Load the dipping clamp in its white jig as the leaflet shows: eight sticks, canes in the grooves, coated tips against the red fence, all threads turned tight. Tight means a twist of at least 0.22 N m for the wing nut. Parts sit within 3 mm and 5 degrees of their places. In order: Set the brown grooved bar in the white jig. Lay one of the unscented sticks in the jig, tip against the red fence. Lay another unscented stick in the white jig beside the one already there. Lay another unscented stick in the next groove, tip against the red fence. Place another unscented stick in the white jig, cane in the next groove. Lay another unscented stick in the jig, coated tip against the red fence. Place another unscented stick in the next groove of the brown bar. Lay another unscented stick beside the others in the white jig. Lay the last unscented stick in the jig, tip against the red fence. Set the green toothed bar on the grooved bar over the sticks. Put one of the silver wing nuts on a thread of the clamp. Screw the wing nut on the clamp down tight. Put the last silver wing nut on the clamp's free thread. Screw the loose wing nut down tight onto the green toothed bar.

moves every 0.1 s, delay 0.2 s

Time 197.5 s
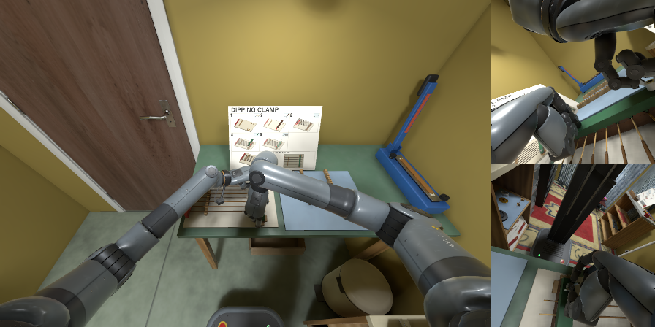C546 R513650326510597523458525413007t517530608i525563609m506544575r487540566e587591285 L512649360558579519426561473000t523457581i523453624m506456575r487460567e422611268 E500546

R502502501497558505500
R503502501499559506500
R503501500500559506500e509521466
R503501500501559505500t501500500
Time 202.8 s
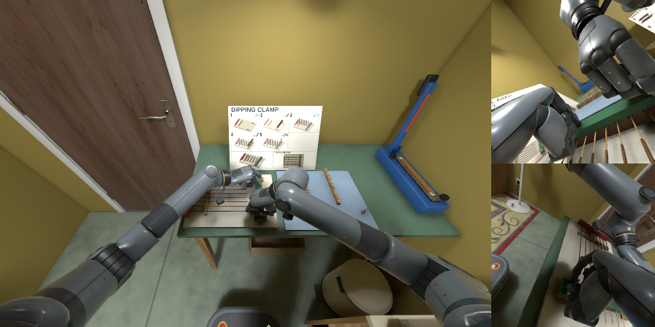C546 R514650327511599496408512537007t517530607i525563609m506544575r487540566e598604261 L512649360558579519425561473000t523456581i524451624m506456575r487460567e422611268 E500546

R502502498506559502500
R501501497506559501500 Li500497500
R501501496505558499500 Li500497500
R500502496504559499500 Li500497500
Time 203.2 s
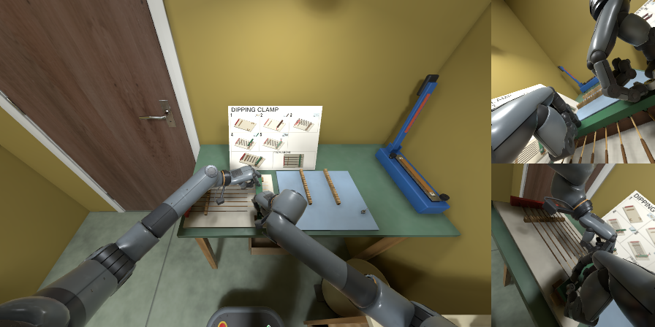C546 R515650327501600495469505595007t517530607i525563609m506544575r487540566e588617242 L512649361558579519425561473000t523456581i524451624m506456575r487460567e422611268 E500546

R499502496502559498500e444509519 Li500497500
R499500496500555498500e450502529 Li500497500
R499498498500534498500
R499496498500509499500
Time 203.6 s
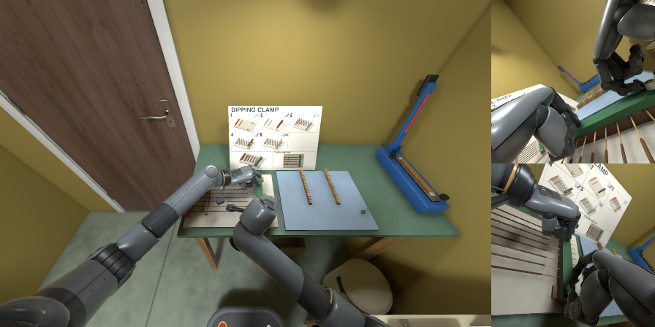C546 R515650326499600499553501585007t517530608i525563609m506544575r487540566e566625238 L512649361558579519425561473000t523456581i524451624m506456575r487460567e422611268 E500546

R500493500500480499500
R501491501500459499500t501501500
R502490502500449500500e550490510 Li500498500
R501491502499446500500e552485514
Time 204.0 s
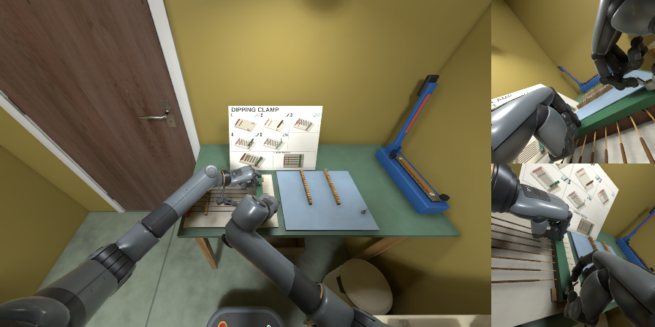C546 R515648326500600499552501585007t517530608i525562608m506544575r487540566e562625240 L512649361558579519426561473000t523456581i524451625m506456575r487460567e423611268 E500546

R500495502497447500500e546481520
R499498502496447500500t499500500
R499500501495446499500 Li500497500
R499500501495447498500 Li500497500
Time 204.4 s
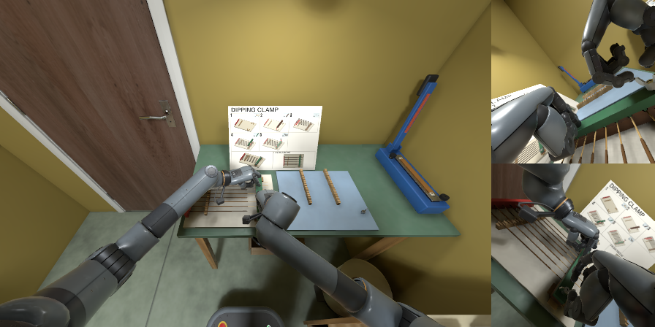C546 R515645326502600496476504597006t518530608i525562608m506544575r487540566e583619242 L512649361558579519425561473000t523456581i524451624m506456575r487460567e422611268 E500546

R498500501496447498500 Li500497500
R498500500497447498500 Li500497500
R498500500498447497500 Li500497500
R498500500499447496500e490477547 Li500497500
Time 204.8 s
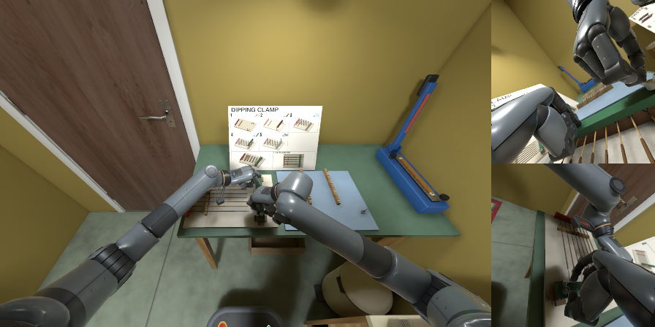C546 R514645327510599495415511551006t517530608i525562608m506544575r487540566e598608255 L512649361558579519425561473000t523456581i524451624m506456575r487460567e422611268 E500546

R498500499499447496500 Li500497500
R497500497500447496500
R497500497501446495500
R499500497502447495500
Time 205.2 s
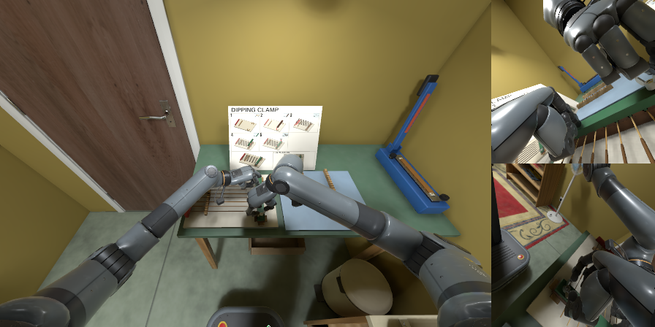C546 R514645327517598505404517476006t517530608i525562608m506544575r487540566e598597271 L512649360558579519425561473000t523456581i524451624m506456575r487460567e422611268 E500546

R500500498503448496500
R500500497503451497500
R500500498502469498500
hold
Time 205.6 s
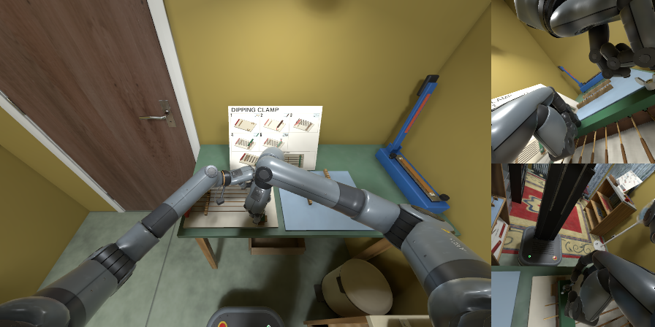C546 R513645326512597522450525417006t517530608i525562608m506544575r487540566e590591284 L512649360558579519425561473000t523456581i524451624m506456575r487460567e422611268 E500546

hold
hold
hold
R500507499499502500500
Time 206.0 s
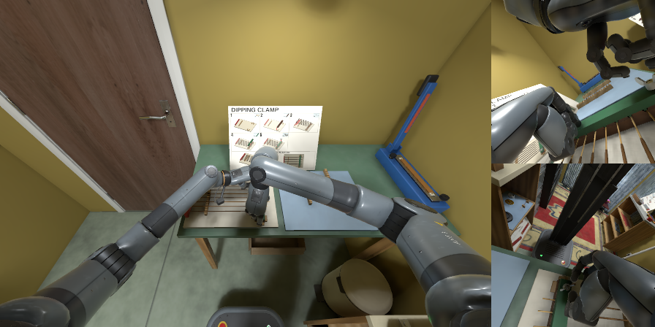C546 R513645326508596525466526410006t517530608i525562608m506544575r487540566e588589287 L512649361558579519425561473000t523456581i524451624m506456575r487460567e422611268 E500546

R500512499499503500500
R500514499
R500512499500505500500
R501508500499525502500
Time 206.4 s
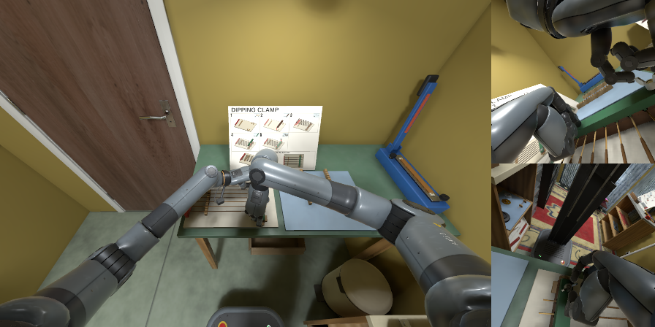C546 R513648326509597524464525410006t517530608i525562608m506544575r487540566e587590286 L512649360558579519425561473000t523456581i524451624m506456575r487460567e422611268 E500546

R501504502497546503500
R503502502497556504500
R503501501497559505500i500501501
R503501501498559506500 Li500497500
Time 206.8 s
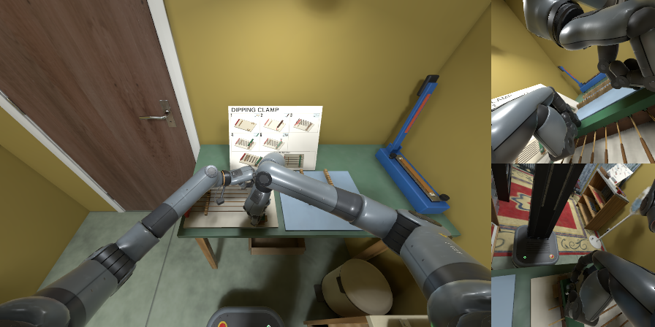C546 R513651327516598515427522435006t517530608i525562608m506544575r487540566e590593282 L512649360558579519426561473000t523456581i524451625m506456575r487460567e422611268 E500546

R503502501500558506500t501499500e508521467 Li500497500
R503502500501558505500 Li500497500
R503501499502558505500 Li500497500
R503501498503559504500t502500500e482531463 Li500497500
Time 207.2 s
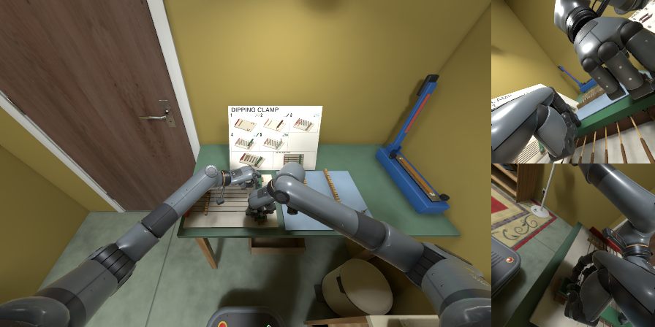C546 R514650327513599498402514516007t517530608i525563609m506544575r487540566e598601266 L512649360558579519426561473000t523456581i524451625m506456575r487460567e422611268 E500546

R503502498504559503500i500499499 Li500497500
R502502497505558502500 Li500497500
R501502496506559501500 Li500497500
R500502496505559499500 Li500497500
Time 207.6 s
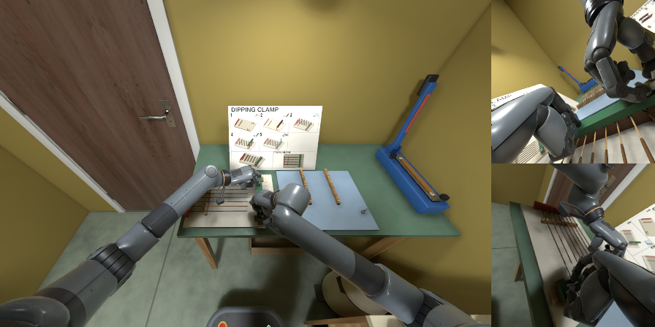C546 R515650327503600494449507586008t518529608i525563609m506544575r487540566e593613247 L512649361558579519425561473000t523456581i524451625m506456575r487460567e422611268 E500546

R499502496503558498500t500501500 Li500497500
R498501496502559498500e444509519 Li500497500
R498501496501555498500e449502528 Li500497500
R499499497500535498500
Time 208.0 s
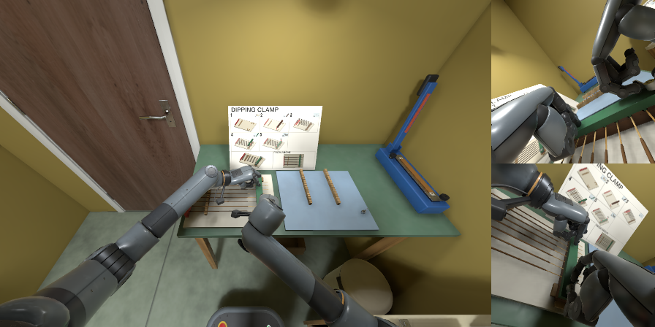C546 R515650326499600498534502594008t518529608i525563609m506544575r487540566e571624237 L512649361558579519425561473000t523456581i524451625m506456575r487460567e422611268 E500546

R499496498500509499500
R500493500500480499500
R501491501500458499500 Li500498500
R501490502499448500500e550490511 Li500498500
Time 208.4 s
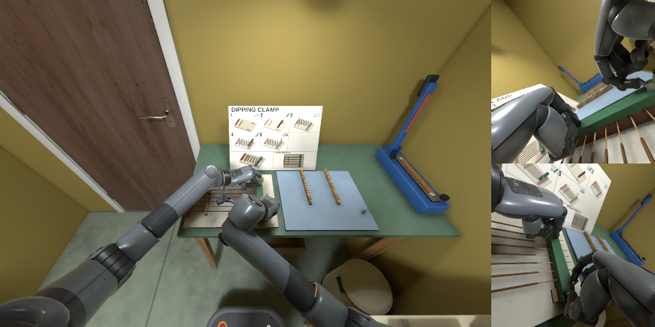C546 R515649325499600499565501576007t517530608i525563609m506544575r487540566e559625240 L512649360558579519426561473000t523456581i524450625m506456575r487460567e423611268 E500546

R500491502498447500500e551485515 Li500498500
R500495502497447500500e546481520
R499499501496447500500t499500500e541477526
R499500501495447499500
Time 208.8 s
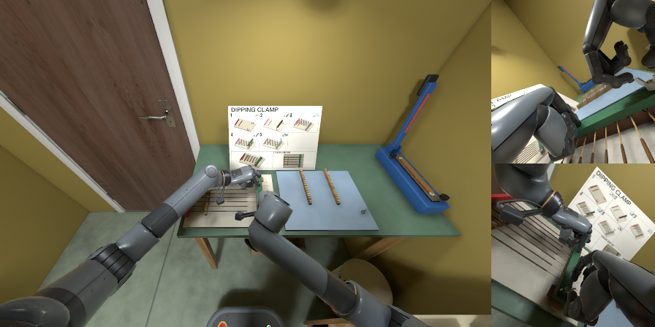C546 R515645326501600498496502600007t518530608i525563609m506544575r487540566e579621241 L512649361558579519425561473000t523456581i524451624m506456575r487460567e422611268 E500546

R499500501496447498500
R498500501496447498500
R498500500497447498500
R498500500498447497500e499473548
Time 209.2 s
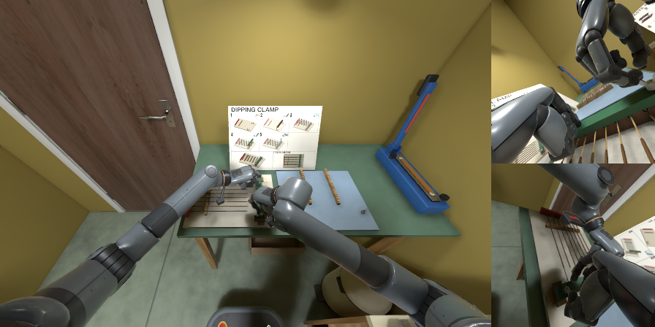C546 R514645327508600495427509567007t517530608i525563609m506544575r487540566e596610251 L512649361558579519425561473000t523456581i524451624m506456575r487460567e422611268 E500546

R498501499499447496500
R497500498499447496500
R498500498500447495500
R498500497501446495500
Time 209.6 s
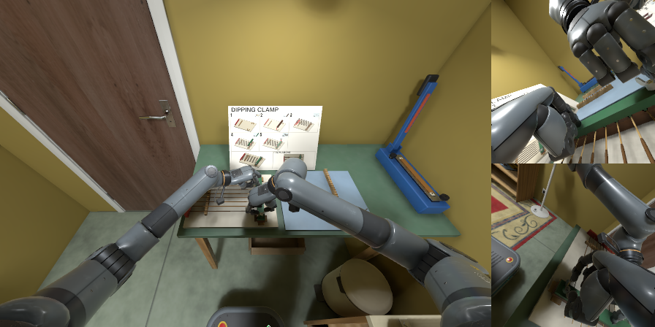C546 R514645327515599502401516496007t517530608i525563609m506544575r487540566e599599267 L512649361558579519425561473000t523456581i524451624m506456575r487460567e422611268 E500546

R498500497501447496500
R499500497502447496500
R500501497503450497500
R500501498502469498500
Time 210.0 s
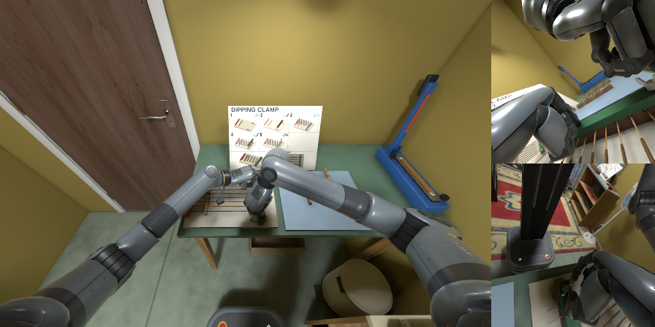C546 R513645326514597517435522427007t517530608i525563609m506544575r487540566e592592281 L512649360558579519425561473000t523456581i524451624m506456575r487460567e422611268 E500546

hold
R501501499500499500500
R501501499500500500500
hold
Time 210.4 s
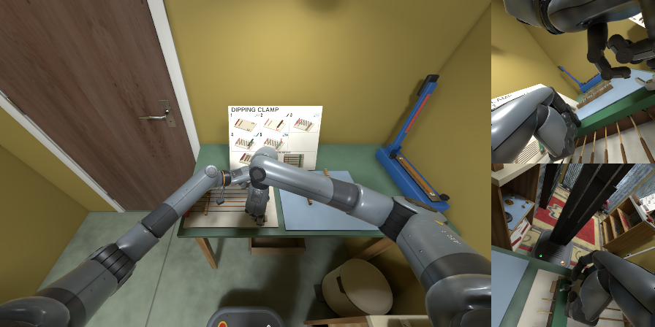C546 R513645326508597524467525409007t517530608i525563609m506544575r487540566e588588287 L512649361558579519426561473000t523456581i524451625m506456575r487460567e422611268 E500546

hold
R500506499500502500500
R500512500500503500500
R501514500500503500500
R501512500500505500500
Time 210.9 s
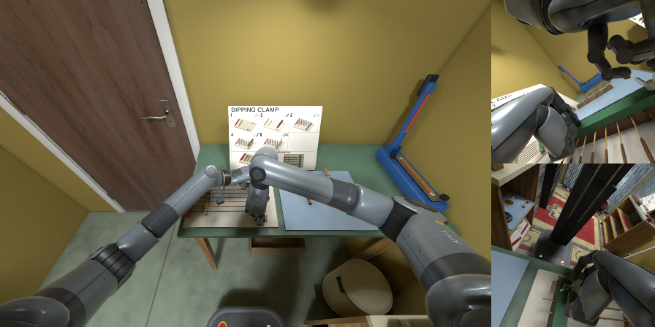C546 R513646326508597524466525410007t517530608i525563609m506544575r487540566e588589287 L512649361558579519426561473000t523456581i524451625m506456575r487460567e422611268 E500546

R500508500499524501500
R501504501497546503500
R502502501496557504500
R503501501497559505500 Li500498500
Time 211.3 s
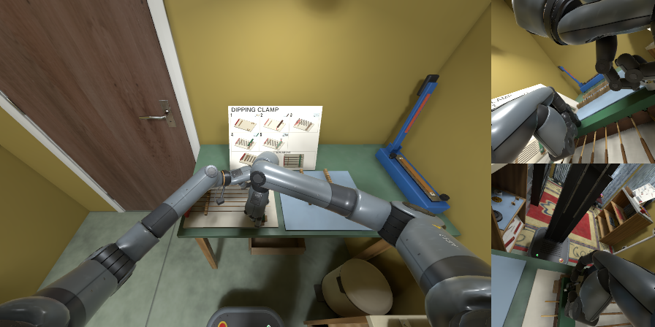C546 R513650326512597521451524416007t517530608i525563609m506544575r487540566e588591284 L512649360558579519426561473000t523456581i524450625m506456575r487460567e422611268 E500546

R503501501499559506500t501500500 Li500498500
R503501501500558506500e508521466
R503501500501559505500
R503501499502558505500
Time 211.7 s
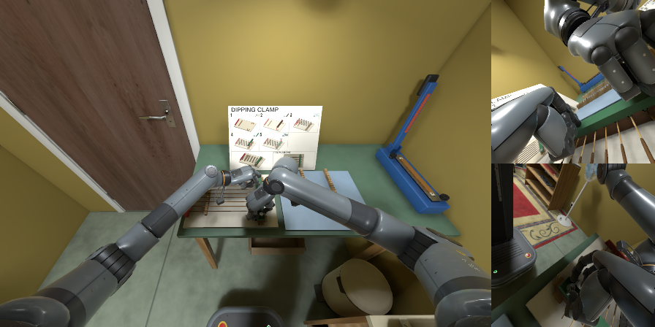C546 R513651327516599503403516483007t516530608i525563609m506544575r487540566e597598271 L512649360558579519425561473000t523456581i524451625m506456575r487460567e422611268 E500546

R503501498503558504500e483531464
R502502498504558503500i500500501
R502502497506559502500
R501502496506559501500
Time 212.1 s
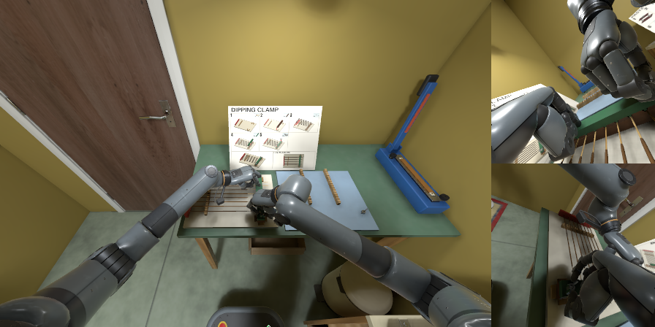C546 R514650327507600493424509565007t517530608i525563609m506544575r487540566e597609252 L512649361558579519425561473000t523456581i524451624m506456575r487460567e422611268 E500546

R500502496505559500500
R500502496503559499500i500499499e437518502
R499502496501558498500t501500499e444509520
R498501496500555498500e447503528
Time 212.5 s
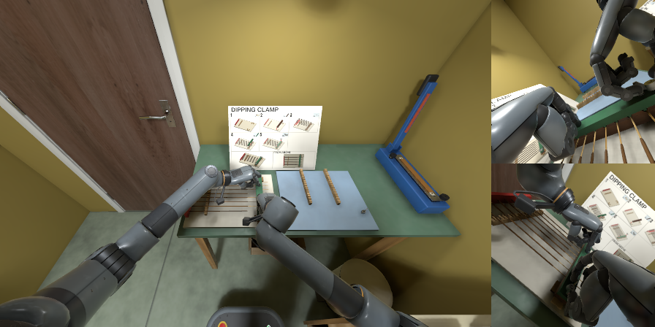C546 R515650327499600498502502600007t517530608i525563610m506544575r487540566e578622238 L512649361558579519425561473000t523456581i524451624m506456575r487460567e422611268 E500546

R498498497500535498500
R498496498500509498500
R500493500500480499500t501500500
R501490502500458499500 Li500498500
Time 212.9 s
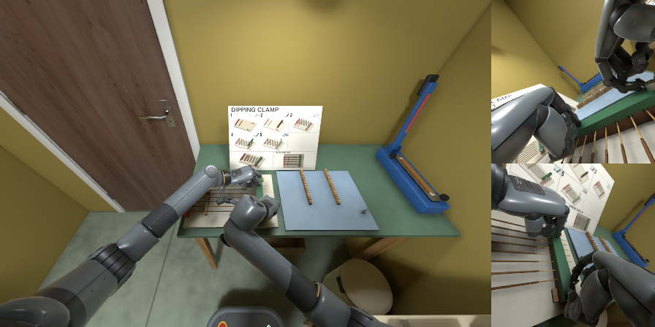C546 R515650325499600499568502573007t517529607i525563609m506544575r487540566e560625241 L512649360558579519426561473000t523456581i524451625m506456575r487460567e422611268 E500546

R501490502500448499500e551489510 Li500498500
R500492501499446500500e552484515 Li500498500
R499495501497446500500t499501500 Li500498500
R499498501495446499500 Li500498500
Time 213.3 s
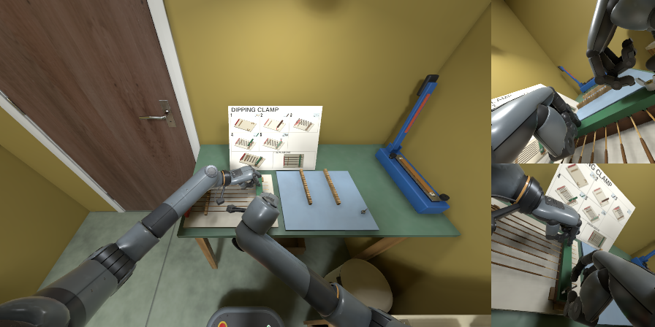C546 R515647326501600499526501597007t518529607i525562609m506544575r487540566e573623241 L512649361558579519425561473000t523456581i524451625m506456575r487460567e422611268 E500546

R499500501495446499500 Li500498500
R499500501495447499500 Li500498500
R498500501496447498500 Li500498500
R498500500497447497500 Li500498500
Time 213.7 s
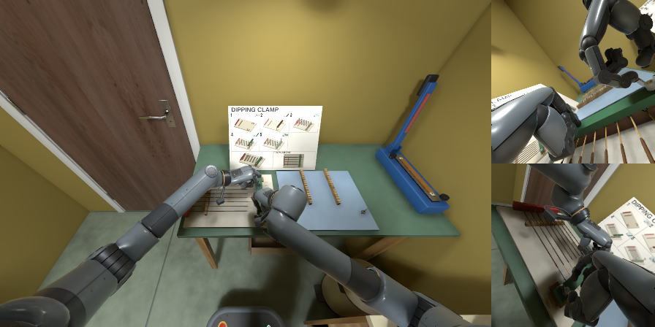C546 R514645326505600495449507586007t517530607i525562609m506544575r487540566e593613248 L512649361558579519426561473000t523456581i524450625m506456575r487460567e422611268 E500546

R498500500498447497500 Li500498500
R498500499499446496500 Li500498500
R498500498500446496500 Li500498500
R498500498500447496500e475484542 Li500498500
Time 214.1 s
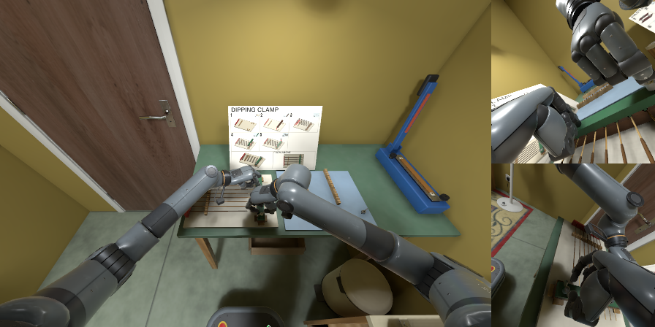C546 R514645327513599498404513525006t517530607i525562609m506544575r487540566e600601264 L512649361558579519425561473000t523456581i524451625m506456575r487460567e422611268 E500546

R498500497501447495500 Li500498500
R498500496502446495500 Li500498500
R499500497503446496500 Li500498500
R500501497503450497500 Li500498500
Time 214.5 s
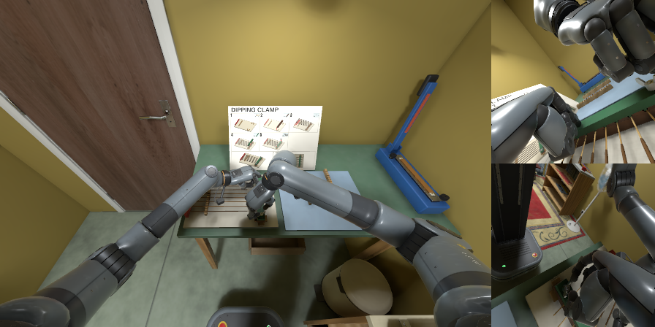C546 R513645327516598512416520450006t517530607i525562609m506544575r487540566e594593278 L512649360558579519425561473000t523456581i524451625m506456575r487460567e422611268 E500546

R500501498501469498500 Li500498500
R500501499500489499500 Li500498500
R501501499 Li500498500
Li500498500
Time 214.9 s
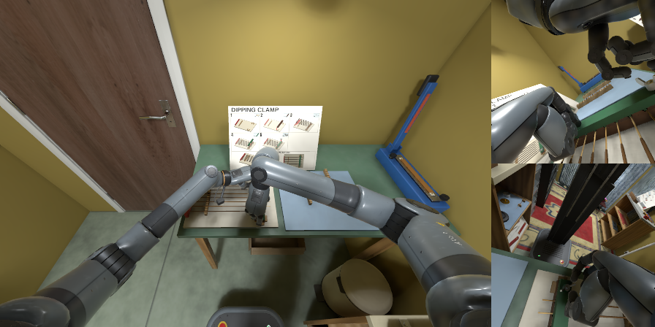C546 R513645326508597524465525410006t517530607i525562609m506544575r487540566e588589287 L512649360558579519426561473000t523456581i524451625m506456575r487460567e422611268 E500546

Li500498500
Li500498500
R500502499 Li500498500
R500506499500502500500 Li500498500
R500511499500504500500 Li500498500
